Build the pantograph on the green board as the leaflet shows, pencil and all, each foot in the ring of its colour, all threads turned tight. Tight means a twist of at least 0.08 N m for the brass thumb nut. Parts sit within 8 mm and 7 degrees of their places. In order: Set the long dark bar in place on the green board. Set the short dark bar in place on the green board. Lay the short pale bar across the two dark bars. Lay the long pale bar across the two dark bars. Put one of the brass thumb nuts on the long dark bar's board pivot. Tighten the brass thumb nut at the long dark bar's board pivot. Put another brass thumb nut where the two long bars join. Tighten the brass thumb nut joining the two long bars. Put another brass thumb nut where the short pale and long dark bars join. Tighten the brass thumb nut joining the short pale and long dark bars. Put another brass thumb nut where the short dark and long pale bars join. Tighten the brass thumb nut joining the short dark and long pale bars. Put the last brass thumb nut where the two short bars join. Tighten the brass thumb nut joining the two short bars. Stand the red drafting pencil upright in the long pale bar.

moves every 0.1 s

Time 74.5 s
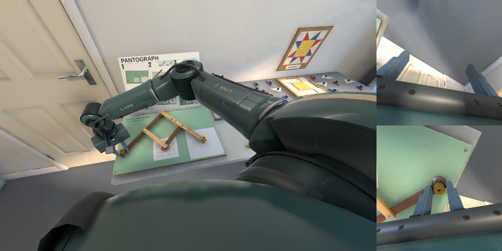C549 R426620322500600499427499431028e497542332 L363550256500600500418500443110e373516185 E465549

hold
hold
R500500500500500500472
hold
hold
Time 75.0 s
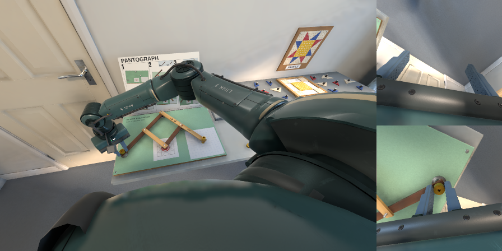C549 R426620322500600499429499430022e497542332 L363550256500600500418500443110e373516185 E465549

R500500500
hold
hold
R500500500500513500500
R500500500500536500500e497496499
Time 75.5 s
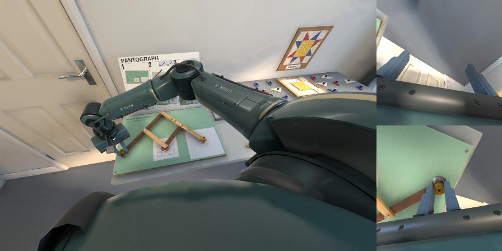C549 R426620322500600499424499436020e497542332 L363550256500600500418500443110e373516185 E465549

R500500500500552500500
R500500500500556500500
R500500500500556500500
R500500500500557500500
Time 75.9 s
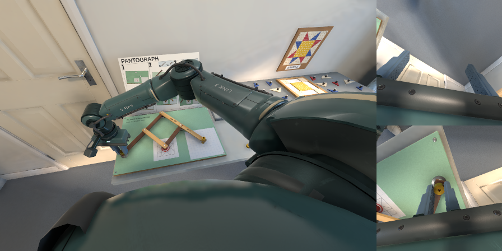C549 R426621322500600499401500511020e497542332 L363550256500600500418500443110e373516185 E465549

R500500500500557500500
R500500500500557500500
R500500500499557500500
R500500500499557500500
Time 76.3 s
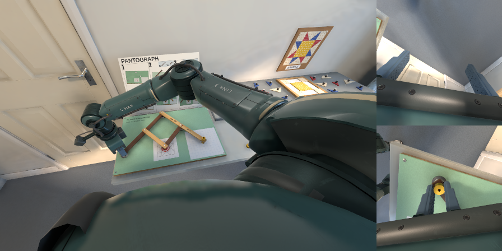C549 R426621322500600499443501582020e497542332 L363550256500600500418500443110e373516185 E465549

R500500500500558500500
R500500500500558500500e499496500
R500500500500557500500
R500500500500557500500
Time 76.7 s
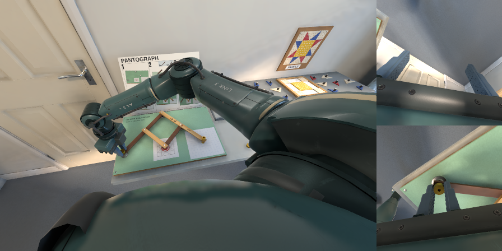C549 R426620322500600499525501597020e496540332 L363550256500600500418500443110e373516185 E465549

R500500500499557500500
R500500500499557500500
R500500500500557500500
R500500500500557500500
